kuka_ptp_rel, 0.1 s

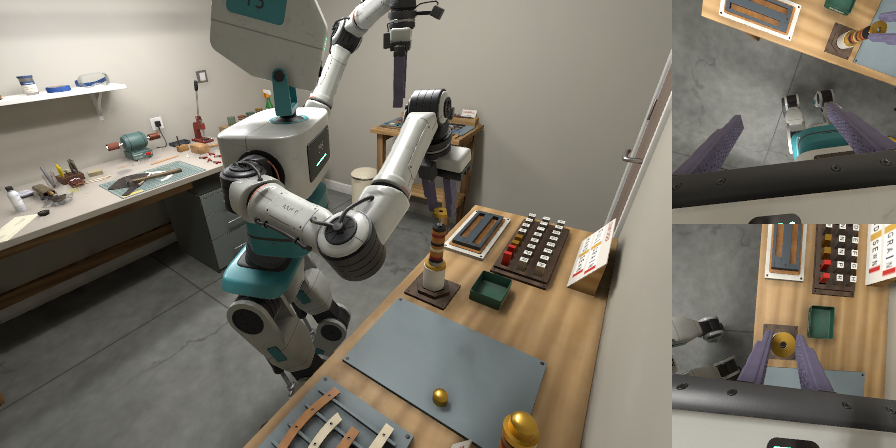R joints 87 38 -58 108 -87 98 10, 456 -94 238, 19 32 -93, 86 -50 0, 34. L joints 160 29 -117 87 148 -107 52, 337 160 439, 0 0 -100, 0 -100 0, 128. Torso joints 336. Base. Camera 389 -832 604, -22 85 -49, 97 22 -5

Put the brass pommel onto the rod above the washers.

R: PTP_REL {A1 -0.56, A2 0.18, A3 -0.22, A4 0.43, A5 -0.45, A6 -0.45, A7 0.03}
R: GRIP(0.4)
